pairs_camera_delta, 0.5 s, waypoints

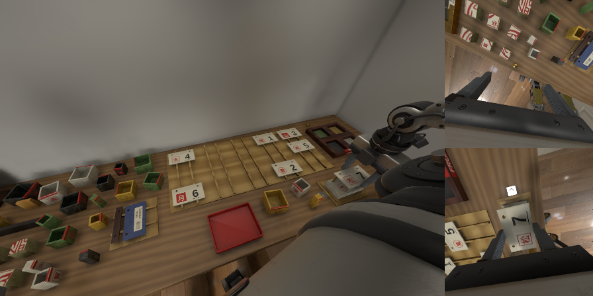R 407 82 486, 0 70 71, 31 67 -67, 57. L -401 248 221, 0 71 71, 86 -37 36, 110. Base. Head -31 45. Camera 486, 0 -71 -71

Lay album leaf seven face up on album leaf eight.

R: position x=-1 y=+5 z=+6 rotation rx=+0.0 ry=+0.0 rz=-0.1 grip=-3 | base forward=+0 left=+0 turn_left=+0.0
